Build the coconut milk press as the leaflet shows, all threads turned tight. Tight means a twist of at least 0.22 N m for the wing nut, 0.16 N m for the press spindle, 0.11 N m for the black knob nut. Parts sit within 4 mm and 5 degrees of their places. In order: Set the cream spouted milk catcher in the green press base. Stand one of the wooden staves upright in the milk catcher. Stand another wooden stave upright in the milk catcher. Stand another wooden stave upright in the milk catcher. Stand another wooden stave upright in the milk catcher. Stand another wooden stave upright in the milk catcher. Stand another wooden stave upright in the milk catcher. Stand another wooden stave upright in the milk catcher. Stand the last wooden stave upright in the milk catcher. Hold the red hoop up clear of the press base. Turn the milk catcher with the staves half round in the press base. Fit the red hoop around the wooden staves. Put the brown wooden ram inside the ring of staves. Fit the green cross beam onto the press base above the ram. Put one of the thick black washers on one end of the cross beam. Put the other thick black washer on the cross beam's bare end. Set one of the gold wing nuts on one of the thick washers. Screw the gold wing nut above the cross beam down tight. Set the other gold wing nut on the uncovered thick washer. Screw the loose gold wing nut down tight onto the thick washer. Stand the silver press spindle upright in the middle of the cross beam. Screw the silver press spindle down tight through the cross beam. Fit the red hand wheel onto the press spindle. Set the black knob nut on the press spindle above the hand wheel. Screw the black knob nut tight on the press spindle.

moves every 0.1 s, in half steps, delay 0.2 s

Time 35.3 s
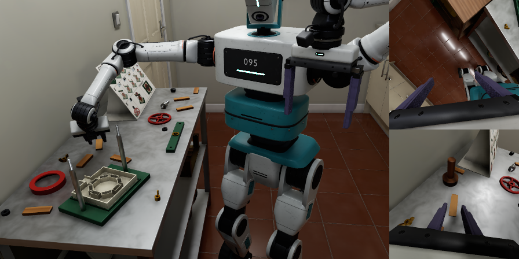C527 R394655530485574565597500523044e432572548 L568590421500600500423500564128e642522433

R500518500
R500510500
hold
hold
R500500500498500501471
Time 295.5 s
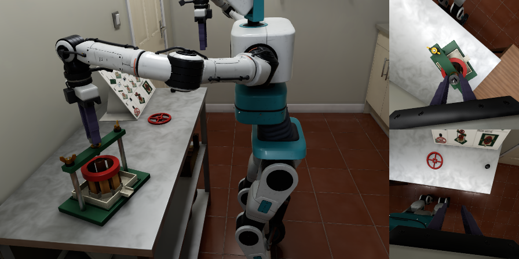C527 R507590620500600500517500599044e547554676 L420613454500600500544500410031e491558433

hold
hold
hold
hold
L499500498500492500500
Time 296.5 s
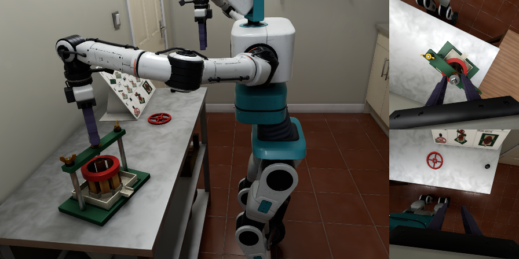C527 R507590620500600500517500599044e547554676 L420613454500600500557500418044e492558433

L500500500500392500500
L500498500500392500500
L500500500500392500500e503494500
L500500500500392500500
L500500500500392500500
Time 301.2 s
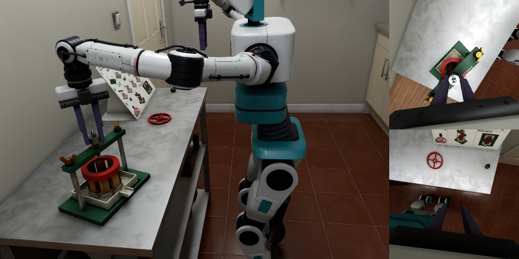C527 R507590620500600500517500599044e547554676 L420613454500600500597500526031e492557434

L501500502501608502500e502502496
L501500502500608500500
L501500502500608500500
L501500502501606502500e500502497
L501500502500592500500
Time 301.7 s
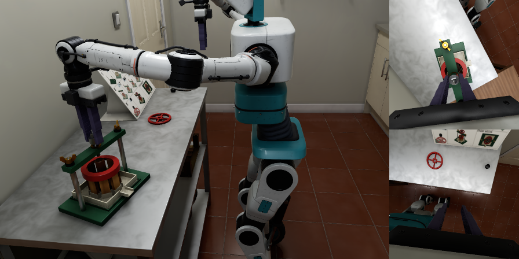C527 R507590620500600500517500599044e547554676 L420613454500600500578500438031e491558433

L501500502500572500513
L501500502500540500500
hold
hold
hold
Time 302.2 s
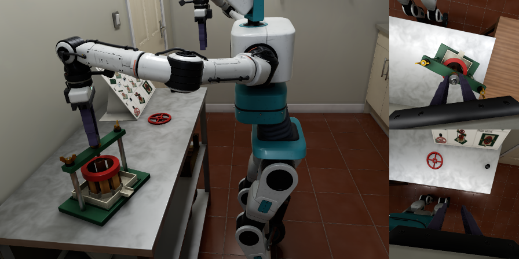C527 R507590620500600500517500599044e547554676 L420614454500600500515500401031e491559433

hold
L499500498500492500500
L499500498500454500500
L500500500500414500500e503494500
L500500500500396500500
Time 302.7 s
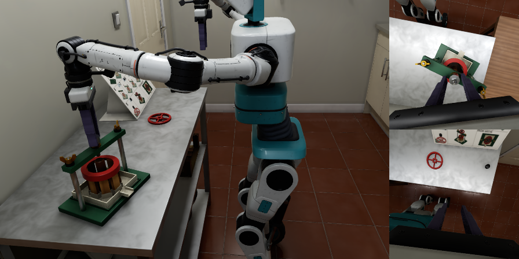C527 R507590620500600500517500599044e547554676 L420613454500600500522500403044e491559433

L500498500501392502500
L500500500500392500500e504496499
L500502500500392500500
L500500500500392500500
L500500500500392500500e501492502
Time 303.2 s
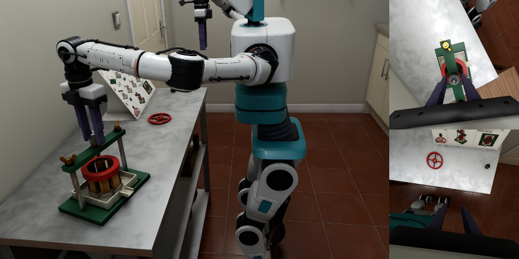C527 R507590620500600500517500599044e547555676 L420614454500600500594500466044e492558433

L500500500500392500500
L501498502500392500500
L500500500502392499500
L500500500502392499500e501494502
L500500500500392500500
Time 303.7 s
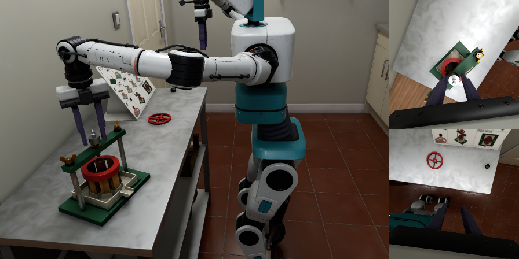C527 R507590620500600500517500599044e547554676 L420613454500600500583501555044e492557433

L500500500500392500500
L500500500500392500500e501494502
L500500500500392500500
L500500500500392500500
L500500500500392500500e501494502
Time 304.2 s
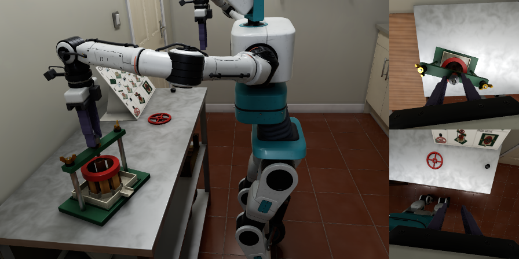C527 R507590620500600500517500599044e547555676 L420613454500600500484500599044e492556434

L500500500500392500500
L500500500500392500500
L500500500500392500500e503494500
L500500500501392502500
L500500500501392502500
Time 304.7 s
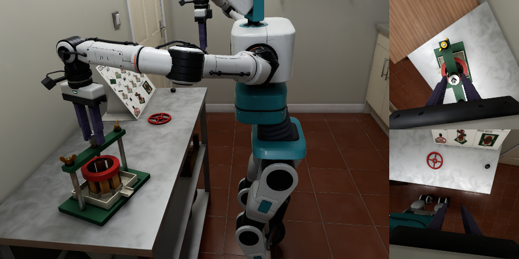C527 R507590620500600500517500599044e547554676 L420614454500600499407500537044e492554434

L502500499500394500475e500494503
L500500500500410500500
L500500500501432502500
L500500500502462499500
L500500500500486500500
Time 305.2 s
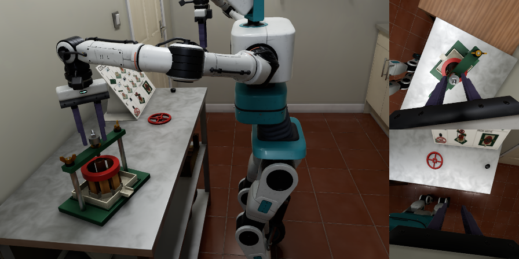C527 R507590620500600500517500599044e547555676 L420613454500600499412500452044e492553434

L500500500500498500500
hold
hold
hold
L500500500500546500500e498498501
L500500500500592500500
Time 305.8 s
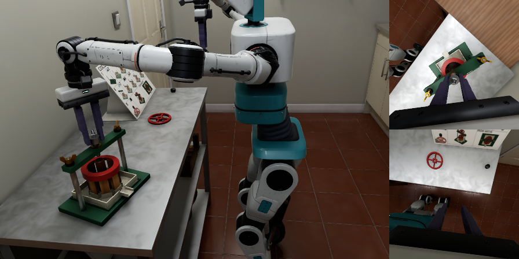C527 R507590620500600500517500599044e547554676 L420614454500600500422500437030e492554434

L500500500500608500500
L500500500500608500500e500502500
L500500500500608500500
L500500500500608500500
L500500500500608500500e497504500
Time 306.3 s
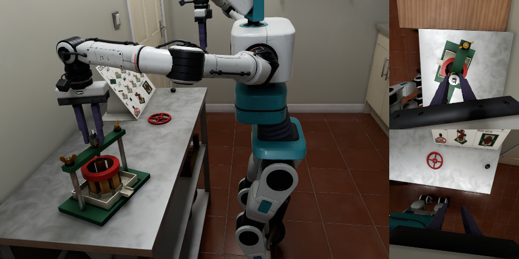C527 R507590620500600500517500599044e547555676 L420614454500600500402500519030e492555434

L500500500500608500500
L500500500500608500500
L500500500500608500500e500502500
L500500500500608500500
L500500500500608500500
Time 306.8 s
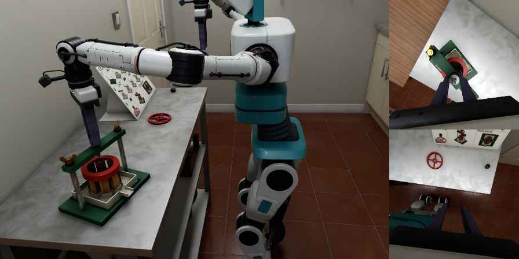C527 R507590620500600500516500599044e547555676 L420614454500600500466500594030e492556433

L500500500500608500500e500502500
L500500500500608500500
L498500501500608500500
L498500501500608500500e500502500
L500500500500610500500
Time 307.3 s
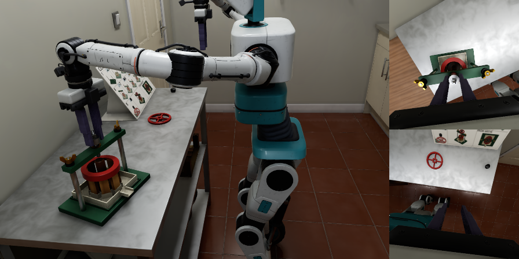C527 R507590620500600500517500599044e547555676 L420614454500600500555500583030e492557433

L500500500500610500500
L500500500500608500500e502502499
L501500502501608502500
L501500502500608500500
L501500502500608500500e500502500
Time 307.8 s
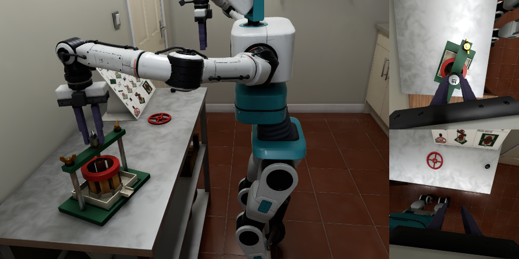C527 R507590620500600500517500599044e547554676 L420614454500600500600500494030e492558433

L501500502500608500500
L501500502500606500500
L501500502500590500500e502500499
L501500502500570500513
L501500502500540500500
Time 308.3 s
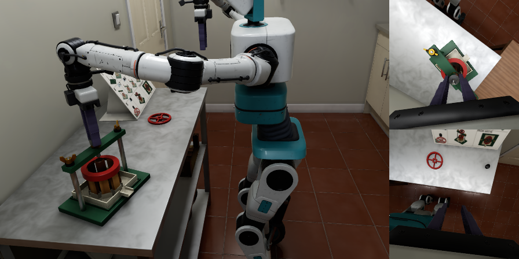C527 R507590620500600500517500599044e547554676 L420614454500600500539500408030e491559433

hold
hold
L499500498500492500500
L499500498500454500500
L500500500500412500500
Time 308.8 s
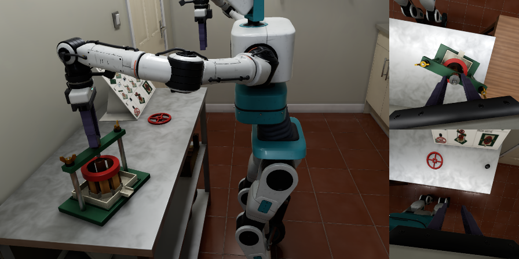C527 R507590620500600500517500599044e547554676 L421614455500600500515500401043e491559433

L500500500500396500500e503494500
L500500500500392500500
L500500500500392500500
L500500500500392500500e503492500
L500500500500392500500
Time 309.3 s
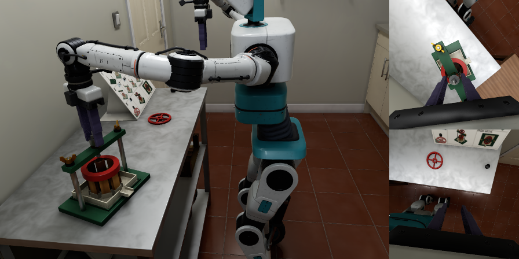C527 R507590620500600500517500599044e547555676 L420614454500600500585500447043e491559433

L500500500500392500500
L500502500500392500500
L500500500500392500500e503494500
L500500500500392500500
L500498500500392500500
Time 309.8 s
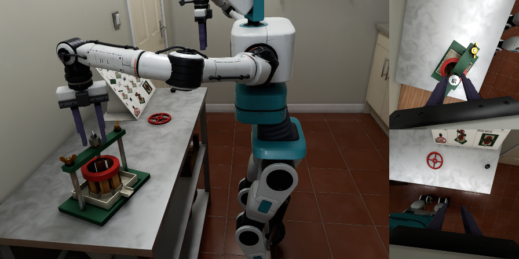C527 R507590620500600500516500599044e547554676 L420614454500600500589500546043e492557433

L500500500500392500500e501494502
L500500500500392500500
L501498502500392500500
L500500500500392500500e503494500
L500502500500392500500
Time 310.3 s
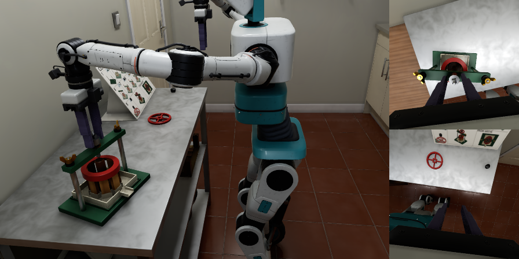C527 R507590620500600500517500599044e547555676 L420614454500600500505500600043e492556433

L500500500501392502500
L500500500501392502500e502496499
L500500500502392499500
L500498500502392499500
L500500500500392500500e503494500
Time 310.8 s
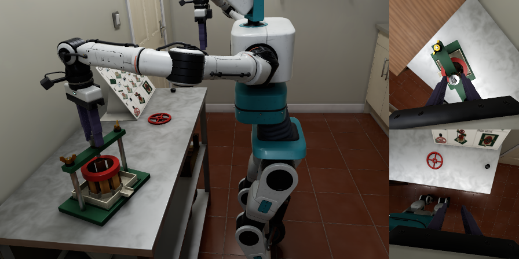C527 R507590620500600500517500599044e547554676 L420614454500600500417500555043e492555434

L500500500500392500500
L500500500500396500475
L500500500500410500500e501494502
L500500500500430500500
L500500500500462500500
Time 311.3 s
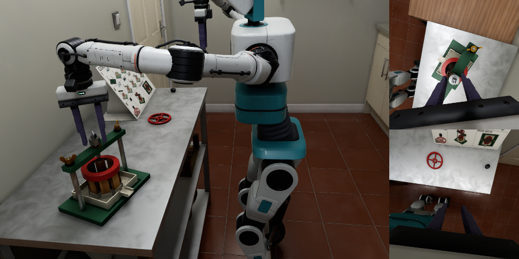C527 R507590620500600500517500599044e547554676 L420614454500600500409500459043e492554434

L500502500500488500500
hold
hold
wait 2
L500502500500546500500
L500502500500592500500e502502499
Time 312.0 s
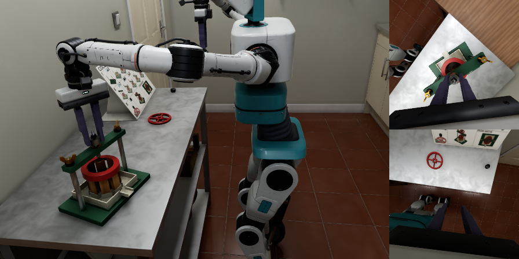C527 R507590620500600500517500599044e547554676 L420614454500600500422500438030e492554434

L500502500500608500500
L500502500500610500500
L500502500500608500500e500506497
L500502500500608500500
L500502500500608500500e502502499
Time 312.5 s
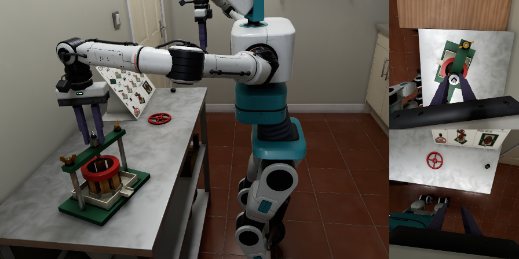C527 R507590620500600500517500599044e547555676 L420614454500600500400500509030e492555434

L500502500500608500500
L500502500500608500500
L500502500500608500500e499504498
L500502500500608500500
L498502501500608500500
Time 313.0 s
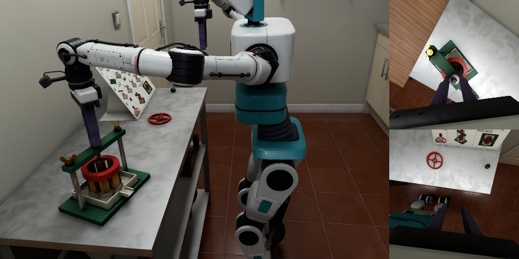C527 R507590620500600500517500599044e547555676 L421614454500600500457500590030e492556433

L498502501500608500500e500502500
L498502501500608500500
L498502501500610500500
L498502501500610500500e500502500
L498502501500608500500
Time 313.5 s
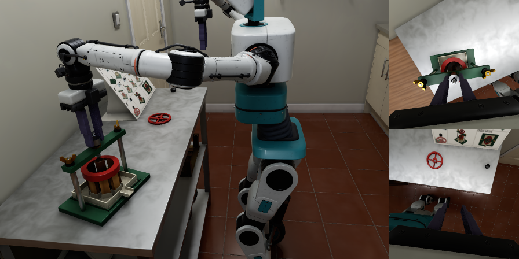C527 R508590620500600500516500599044e547554676 L421615454500600500556500583030e492557433

L498502501500608500500
L500502503500608500500
L500502503500608500500e502500499
L500502503500608500500
L501502502500608500500
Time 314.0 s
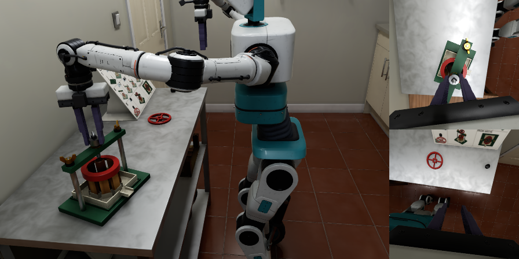C527 R507590620500600500517500599044e547554676 L420615454500600500599500484030e492558433

L501502502500608500500e502502499
L501502502500606500500
L501502502500590500500
L501502502500570500514
L501502502500540500500
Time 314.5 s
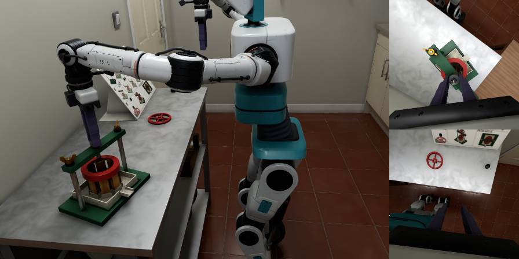C527 R507590620500600500517500599044e547555676 L420615454500600500539500408030e492560433

hold
hold
hold
hold
L500500500500492500500
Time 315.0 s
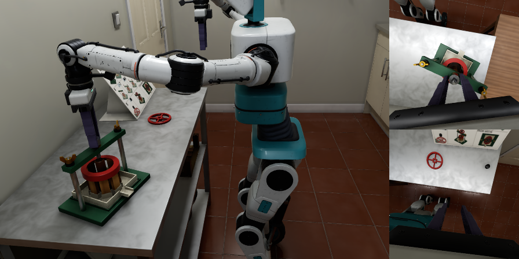C527 R507590620500600500517500599044e547555676 L420615454500600500515500401045e491560433

L500498500500454500500e501492502
L500498500500412500500
L500498500500396500500
L502502499502392499500e500496500
L500502500500392500500
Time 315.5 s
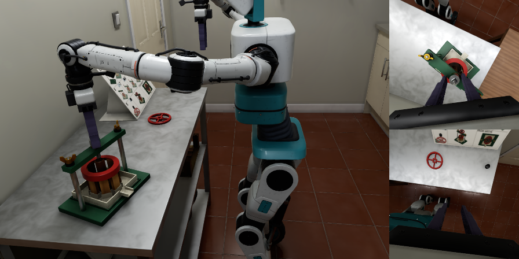C527 R507590620500600500517500599044e547555676 L420615454500600500548500412044e492559433

L499500498500392500500
L500500500500392500500e503494500
L500500500500392500500
L498498501500392500500
L500500500500392500500
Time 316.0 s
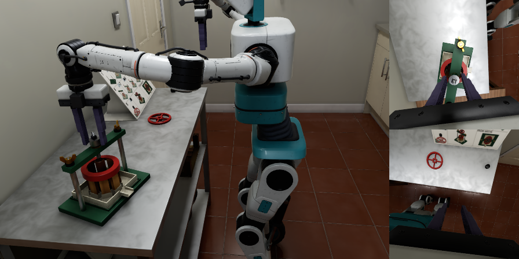C527 R507590620500600500517500599044e547554676 L420615454500600500600500507044e492558433

L500500500500392500500e503494500
L500500500500392500500
L500500500500392500500
L500500500500392500500e501494502
L500500500500392500500
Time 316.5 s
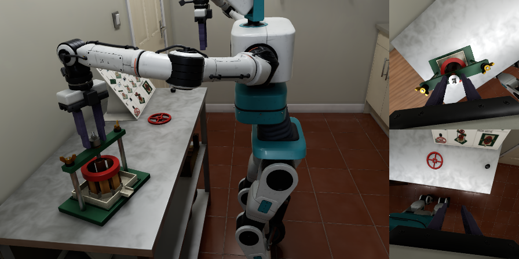C527 R507590620500600500517500599044e547554676 L420615454500600500554500584044e492557433

L501498502500392500500
L500500500503392500500e502496499
L500502500501392502500
L500500500500392500500
L500500500500392500500e500492503
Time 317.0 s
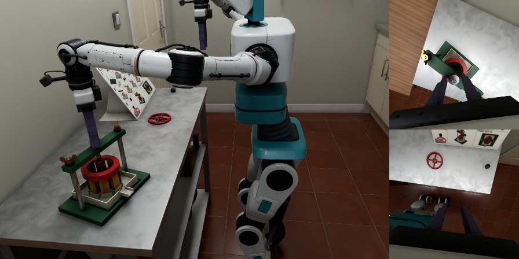C527 R507590620500600500516500599044e547554676 L420615454500600500446500584044e492556433

L500500500500392500500
L500500500500392500500
L500500500502392499500e500496503
L500500500501396502474
L500500500500410500500
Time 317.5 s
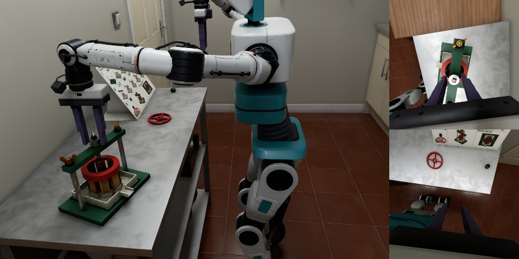C527 R507590620500600500517500599044e547554676 L420615454500600499400500506044e492555434

L502500499500430500500e501492502
L500500500500462500500
L500500500500488500500
hold
hold
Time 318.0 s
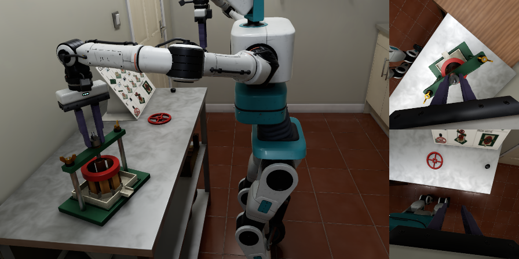C527 R507590620500600500517500599044e547554676 L420615454500600500422500438030e492554434

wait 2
L500500500500546500500
L500500500500592500500
L500500500500608500500e499506498
L500500500500608500500
L500500500500608500500e502502499
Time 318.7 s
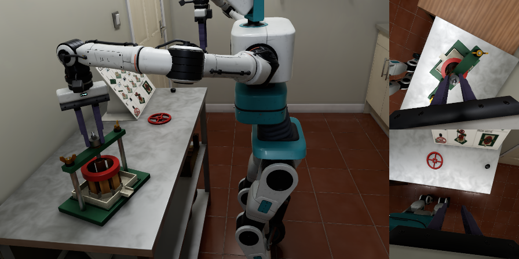C527 R507590620500600500517500599044e547554676 L420615454500600500403500478030e492555434

L500500500500608500500
L500500500500608500500
L500500500500608500500e502502499
L500500500500608500500
L500500500500608500500
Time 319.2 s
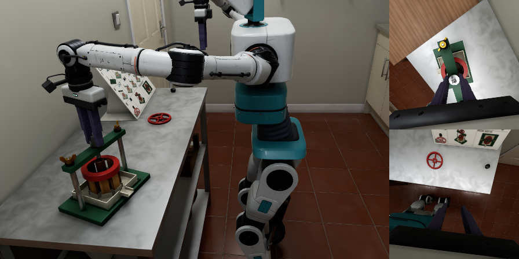C527 R507590620500600500517500599044e547555676 L420615454500600500431500573030e492556433

L500500500500608500500
L500500500500608500500e500500500
L500500500500608500500
L498500501500608500500
L498500501500608500500e500502500
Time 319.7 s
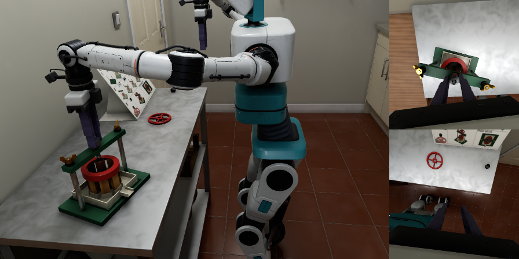C527 R507590620500600500517500599044e547555676 L420616454500600500527500596030e492557433

L500500500500610500500
L500500500500610500500
L500500500500608500500e502500499
L500500500500608500500
L500500503500604500500
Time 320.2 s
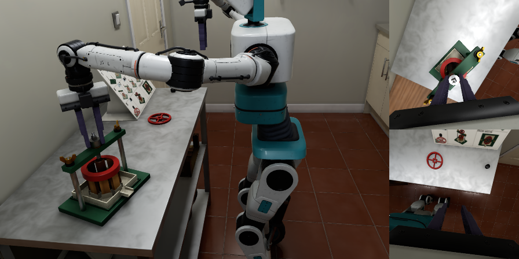C527 R507590620500600500517500599044e547554676 L420616454500600500597500525030e492558433

L501500502500580500500
L501500502500550500514
L501500502500524500500
L501500502500508500500
hold
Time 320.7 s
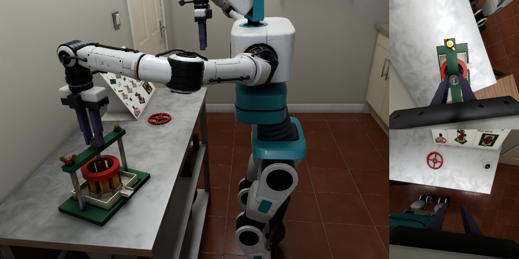C527 R507590620500600500517500599044e547554676 L420616454500600500590500456030e492559433

L500500500500492500500
L499500498500452500500e501492502
L499500498500412500500
L500498500500396500500
L500500500500396500475
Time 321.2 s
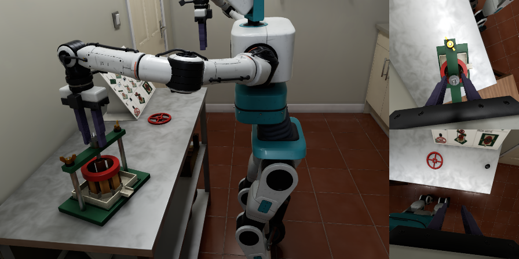C527 R507590620500600500517500599044e547554676 L420616454500600500597500476044e492559433

L500502500500414500500e503494500
L500500500500438500500
L500498500500466500500
hold
hold
